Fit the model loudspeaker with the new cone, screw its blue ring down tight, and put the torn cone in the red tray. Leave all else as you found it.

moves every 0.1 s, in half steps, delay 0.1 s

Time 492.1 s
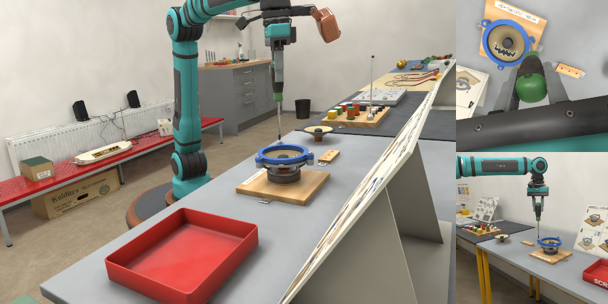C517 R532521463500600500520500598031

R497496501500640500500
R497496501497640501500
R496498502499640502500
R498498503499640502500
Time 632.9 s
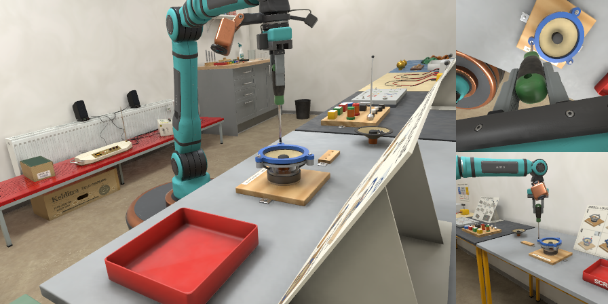C517 R532523463501600500510500401031

hold
R500494500
R499486502499492502500
R499484502499454502500
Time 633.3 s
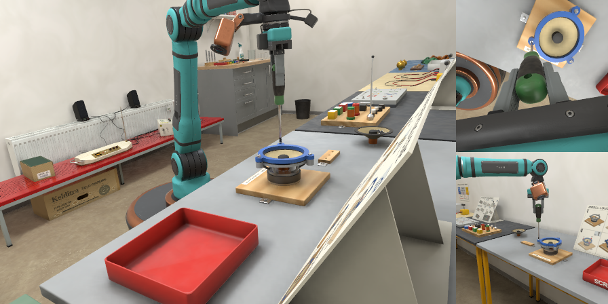C517 R532523463500600501510501401031

R499486502497410501500
R501492503498378499500
R502496501498364499500
R502496501498362499500
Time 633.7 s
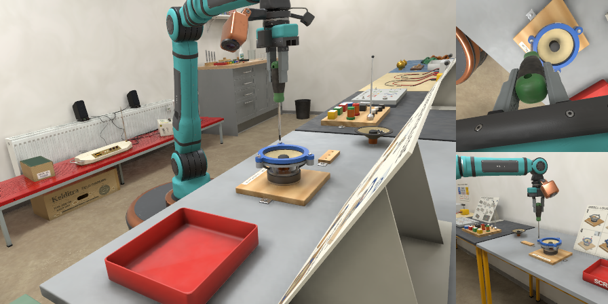C517 R532522463500600500556500417031

R501496503498360499500
R501496503500360500500
R501498503500360500500
R499498502500360500500
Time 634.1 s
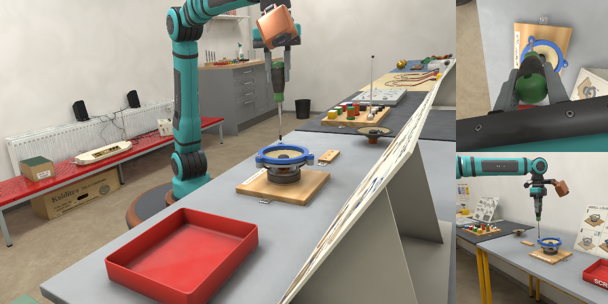C517 R533521463500600500600500494031

R499498502498360499500
R498496503498360499500
R499496504500360500500
R499496504500360500500
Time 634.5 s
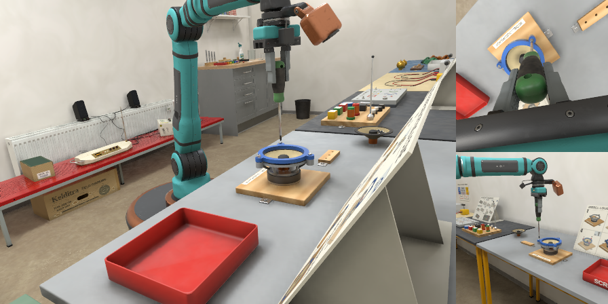C517 R533522463500600499573501569031

R501498503500360500500
R498496503500360500500
R498496503500360500500
R498496503502360501500
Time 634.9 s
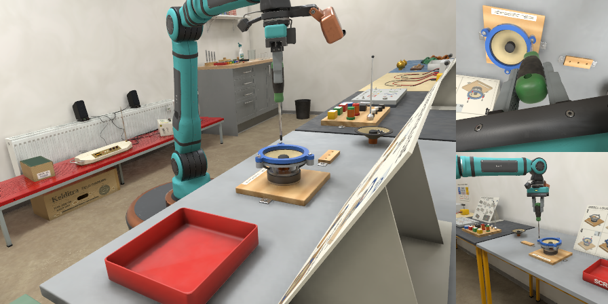C517 R533521463501600499500501600031

R499498502502360501500
R497498501501360503500
R497498501499360502500
R496496502499360502500
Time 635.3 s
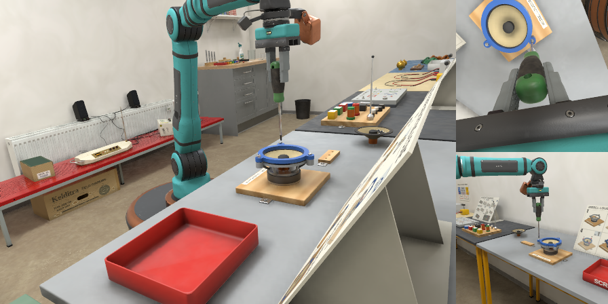C517 R532522463500600499427501568031

R498500503500360500500
R499508502502360501500
R499516502499386502500
R499514502499468502500
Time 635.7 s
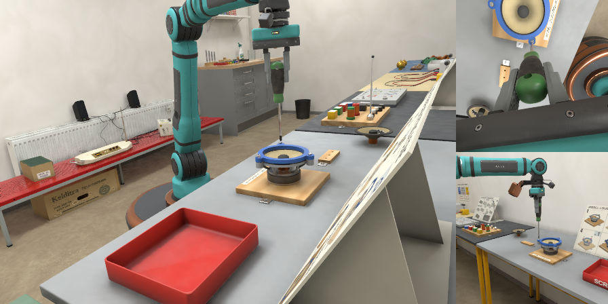C517 R532523463501600500400501496032

R501506503500554500500
R501504503500614500500
R502504501503636499500
R501504503501642498500
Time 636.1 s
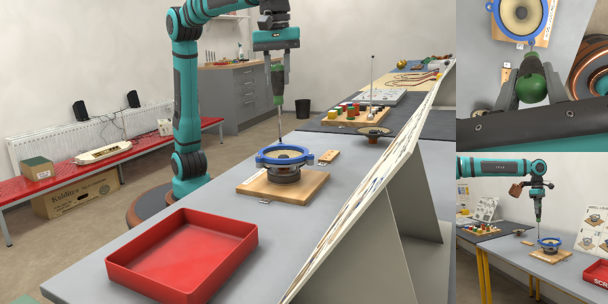C517 R532523463500600499408500538031

R500504500501642498500
R501504503501642498500
R502504501501642498500
R502504501499642497500
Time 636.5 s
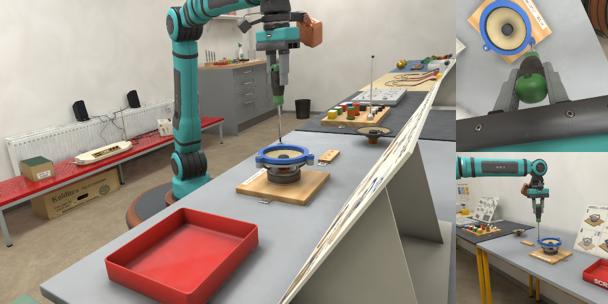C517 R532523463500600500464500593031

R502504501499642497500
R500504500499644497500
R500504500499644497500
R500504500498644499500
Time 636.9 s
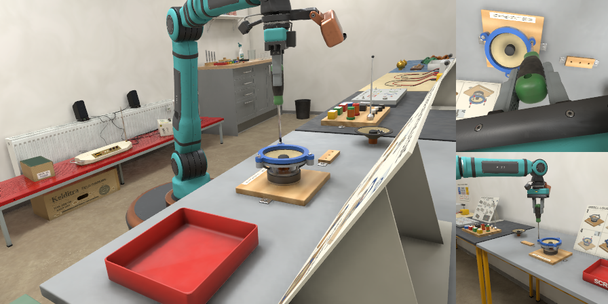C517 R532523463500600501544500590031

R502504501498642499500
R502504501498642499500
R500504500498642499500
R500504500498642499500
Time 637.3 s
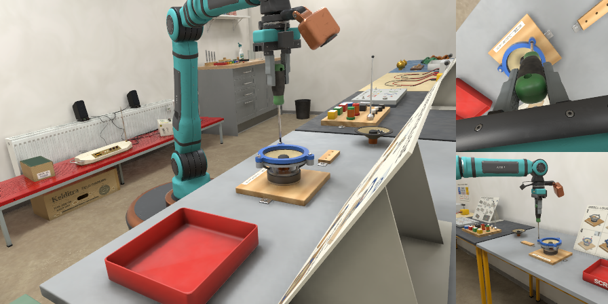C517 R532523463500600501595500530031

R500504500498642499500
R500504500497642501500
R500504500497642501500
R500504500497642501500
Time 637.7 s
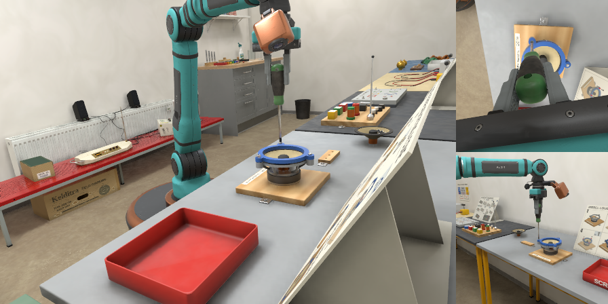C517 R532523463500600501587500451031

R498504499497644501500
R497504501497644501500
R497500501500624500500
R499490502499580502500
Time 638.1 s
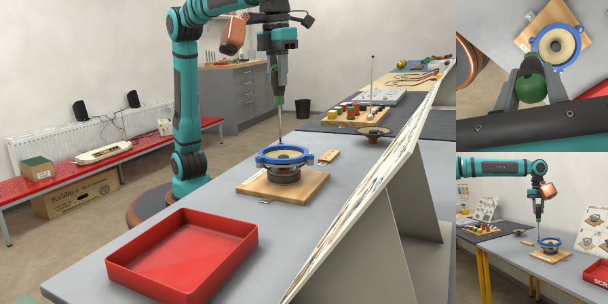C517 R532523463501600500526500403031

R500484500499518502500
R500484500497448501500
R499488502498398499500
R499494502500370500500
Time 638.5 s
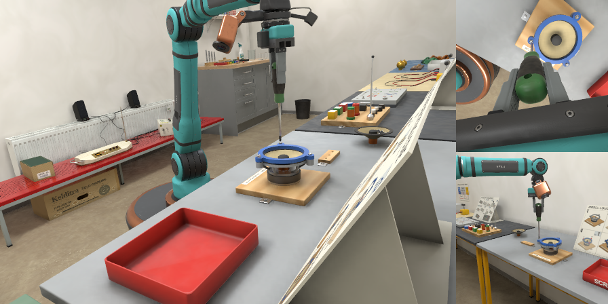C517 R532522463500600500537500407031

R501496503500362500500
R501496503497360501500
R501496503498360499500
R501496503498360499500
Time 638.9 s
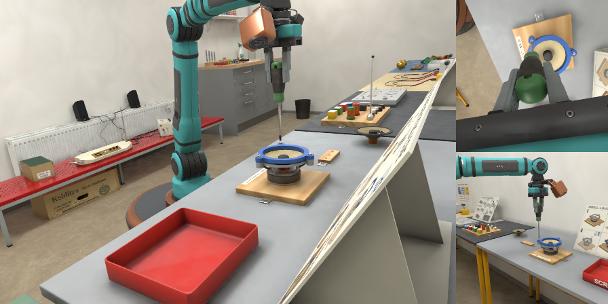C517 R533522463500600500588500453031

R501498503500360500500
R501498503500360500500
R499498502500360500500
R498496503500360500500
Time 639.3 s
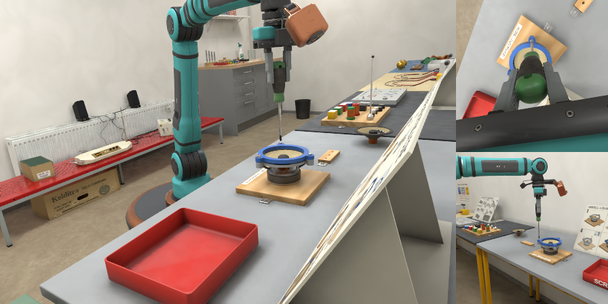C517 R533522463500600500591500542031

R498496503500360500500
R499496504500360500500
R499498504500360500500
R499498502500360500500
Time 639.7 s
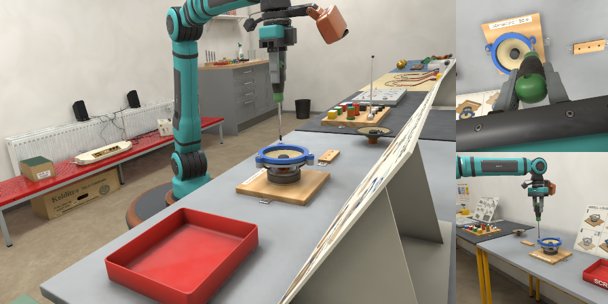C517 R533522463500600499532501595031

R498498503500360500500
R499496502502360501500
R498496503502360501500
R499496502502360501500
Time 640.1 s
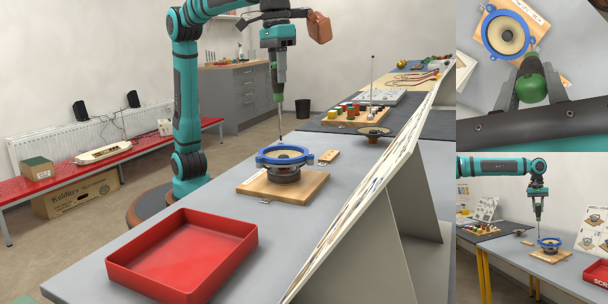C517 R533522463500600499453501588031

R497498501502360501500
R497498501500360500500
R497498501499360502500
R498496503499360502500
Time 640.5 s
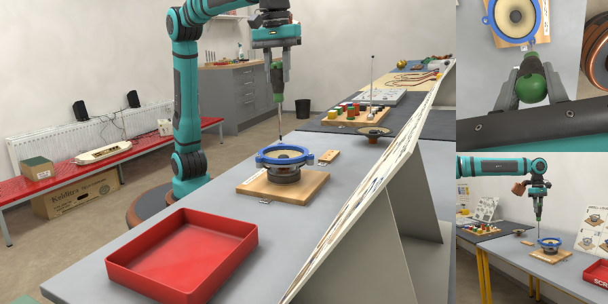C517 R532522463501600500404501526031

R498496503499386502500
R499496502499430502500
hold
hold
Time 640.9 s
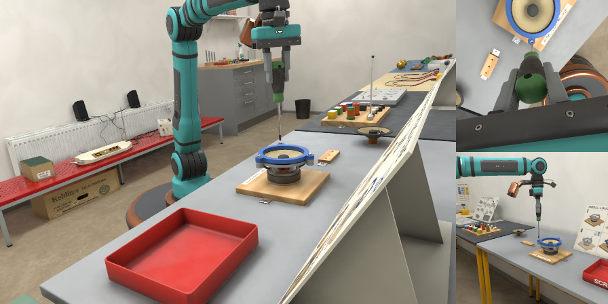C517 R532522463500600499403500476031

hold
hold
R501508503
R501516503500508500500
R501516503503546499500
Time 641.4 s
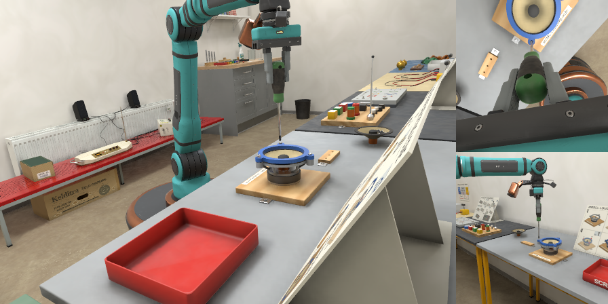C517 R532523463500600499403500477031

R499508502503590499500
R500504500501624498500
R499504502501638498500
R499504502500642500500
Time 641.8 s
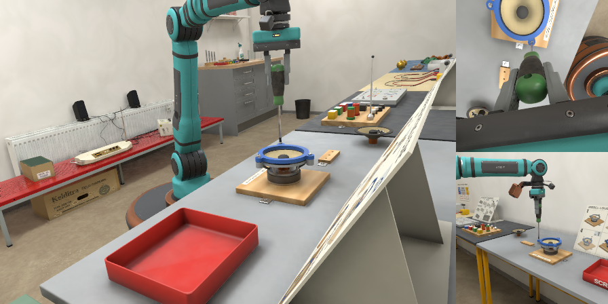C517 R532523463500600500406500535031

R499504502500642500500
R499504502500642500500
R499504502501640498500
R499504502500640500500
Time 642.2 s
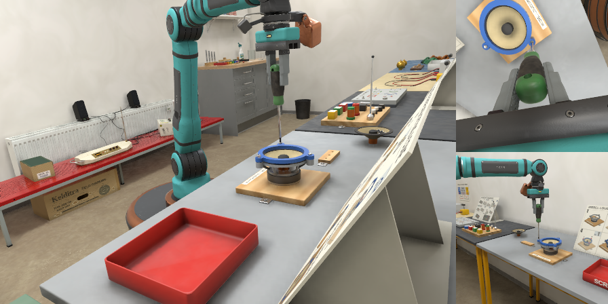C517 R532523463500600500461500592031

R501504503500640500500
R501504503500642500500
R501504503500642500500
R499504502500642500500
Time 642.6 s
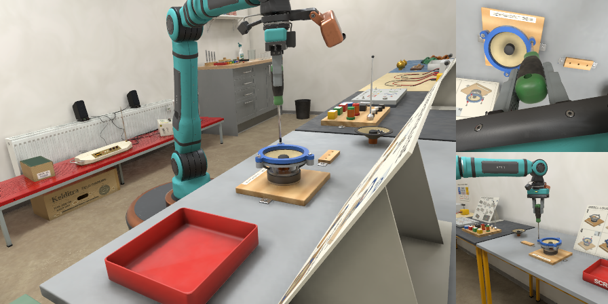C517 R532523463500600500531500595031

R499504502500642500500
R501504503500642500500
R501504503500640500500
R501504503500640500500
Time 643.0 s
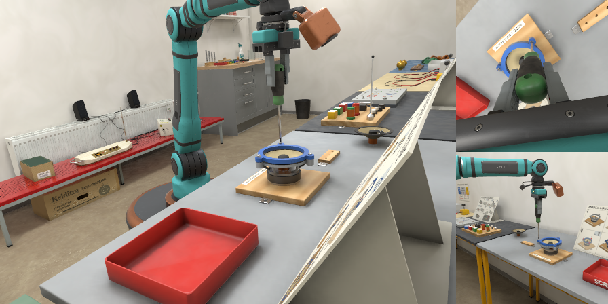C517 R532523463500600500594500533031

R499504502500640500500
R500504500500642500500
R500504500500642500500
R502504501502642501500
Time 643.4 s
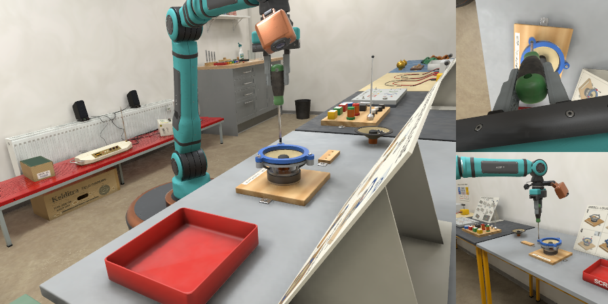C517 R532524463501600500589500454031

R501504503500642500500
R501504503500642500500
R499502502500630500500
R500492500502588501500
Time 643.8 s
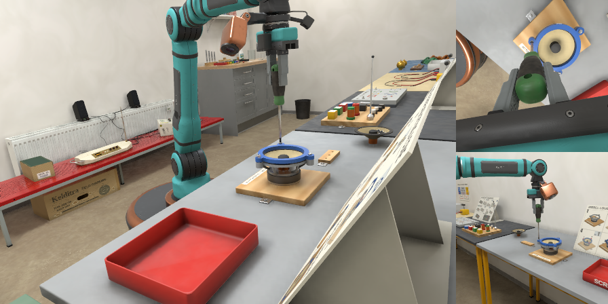C517 R532524463501600500529499404031

R500486500502532501500
R499484502500460500500
R499488504500406500500
R501492503498372499500
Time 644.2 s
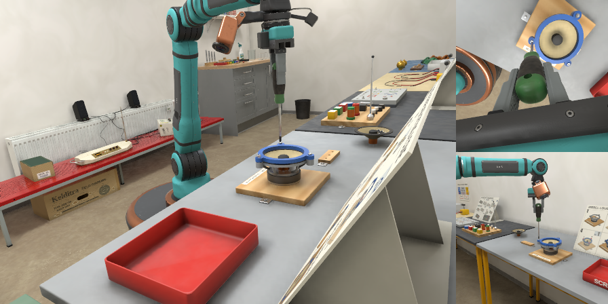C517 R532522463500600500533500406031

R502496501498362499500
R499496502498360499500
R498496503498360499500
R498498503498360499500
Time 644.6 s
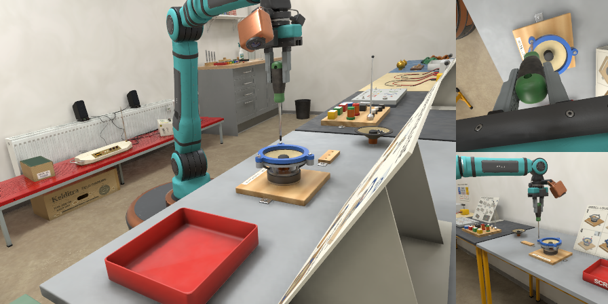C517 R533522463500600500591500459031

R499498502498360499500
R499498502500360500500
R499496502500360500500
R499496502500360500500
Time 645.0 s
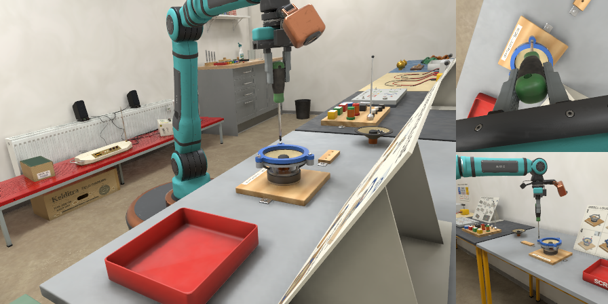C517 R533522463500600500592500538031

R499496502501360498500
R499496502501360498500
R499498502501360498500
R499498502500360500500
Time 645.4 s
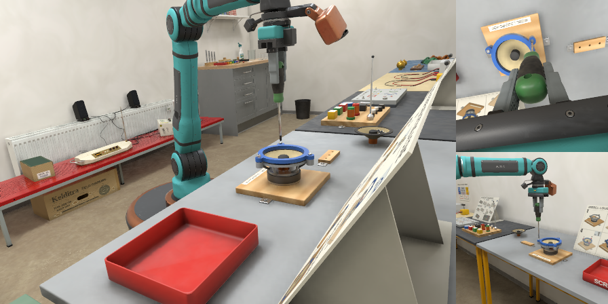C517 R533522463500600500536500593031

R498498503500360500500
R498496503500360500500
R499496502500360500500
R499496502500360500500
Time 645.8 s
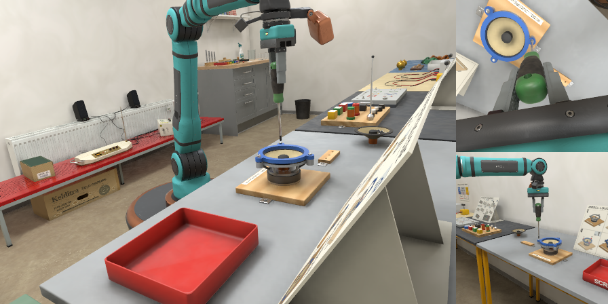C517 R532522463501600500457501590031

R499498502500360500500
R499498502500360500500
R499502502499360502500
R499510502499360502500
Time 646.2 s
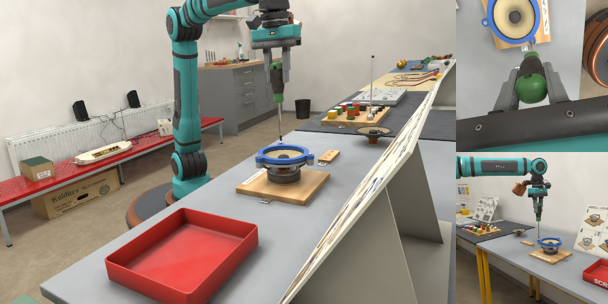C517 R532522463501600500405501530031

R499516502499400502500
R499512502502486501500
R501506503502570501500
R502504501502622501500
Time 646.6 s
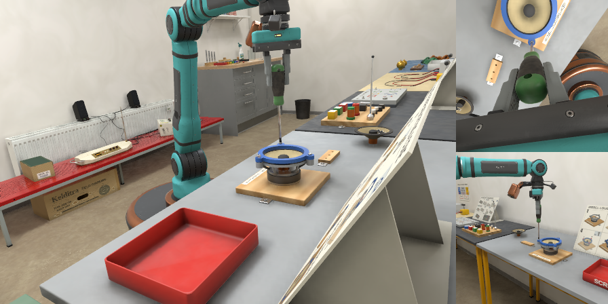C517 R532524463500600500400500505031

R501504503500638500500
R499504502501642498500
R499504502501642498500
R499504502501642498500
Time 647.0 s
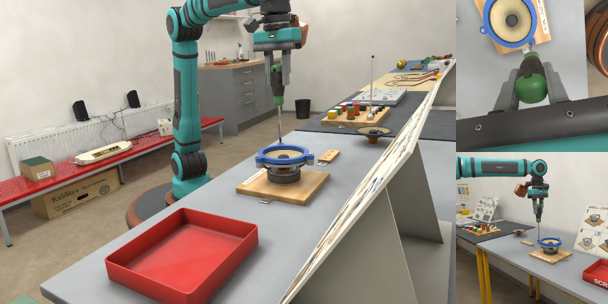C517 R532524463500600500433500575031

R501504503500642500500
R501504503500644500500
R501504503500644500500
R499504502500644500500
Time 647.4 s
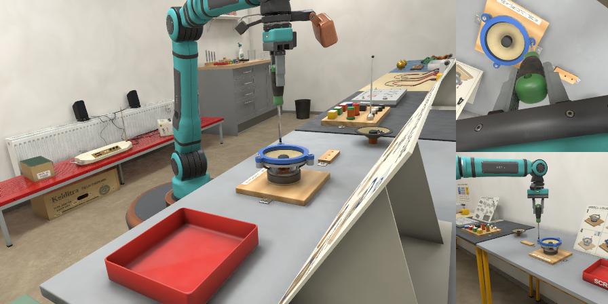C517 R532524463500600500509500600031

R499504502498642499500
R499504502498642499500
R501504503498642499500
R501504503500642500500
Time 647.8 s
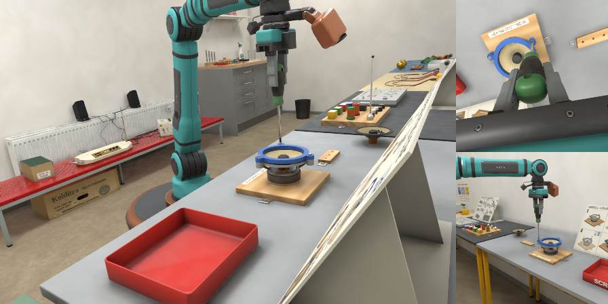C517 R532524463500600500572500570031

R501504503500642500500
R502504501500644500500
R502504501500644500500
R500504500500644500500
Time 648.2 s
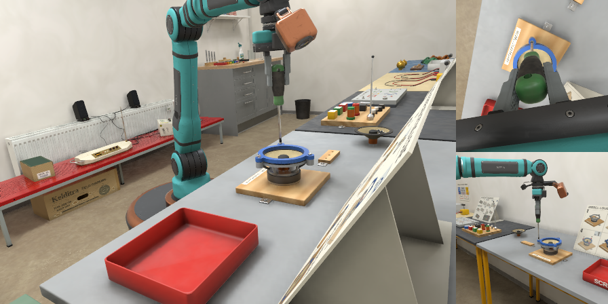C517 R532524463500600500599500486031

R499504502500642500500
R499504502500642500500
R501504503500644500500
R502504501500644500500
